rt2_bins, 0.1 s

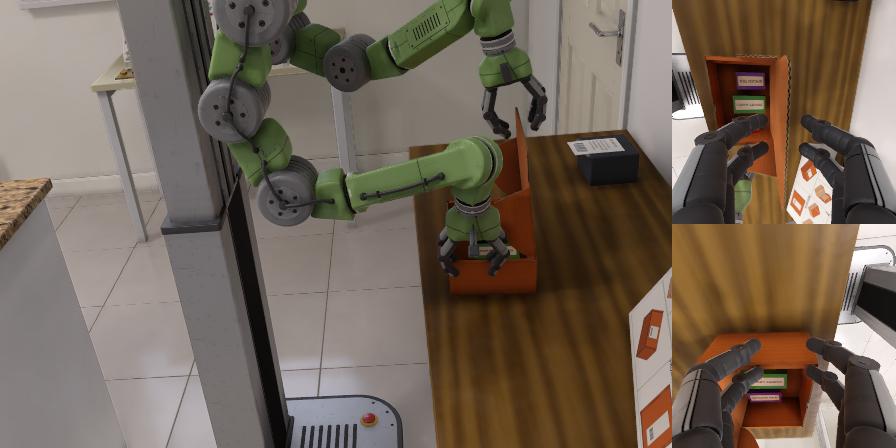R 392 -138 85, 2 30 -95, -100 6 0, 49, tips 18 -33 147, 18 33 147, -18 34 147, -18 -33 146. L 498 18 288, 24 -1 -97, 97 -6 24, 36, tips 18 26 147, 18 -26 146, -18 -26 147, -18 26 146. Base. Camera 277 -1321 849, -9 87 -49, 99 5 -11

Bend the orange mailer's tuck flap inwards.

0 128 128 128 128 128 128 154 128 128 128 128 128 128 128 128 128 128 128 128 128 128 128 128 128 128 183 128 128 128 128 128 128 128 128 128 128 128 128 128 128 128
